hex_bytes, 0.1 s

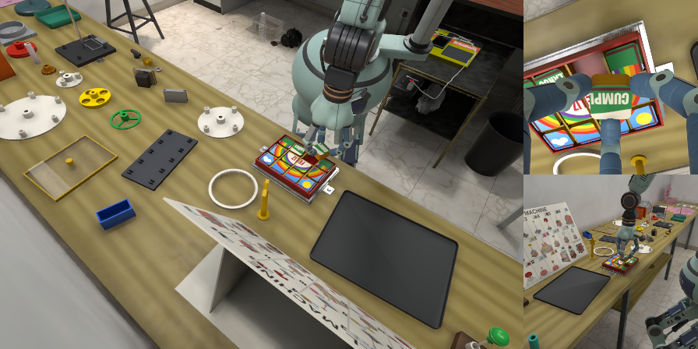R 169 524 517, 1 100 -1, 1 -1 -100, 35, tips 0 -25 146, 22 13 146, -23 13 146. Base. Camera 609, 3 78 63, 100 -4 0

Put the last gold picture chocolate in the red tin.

7E07A78457F9804699DA7800800800800800800800800800800800800
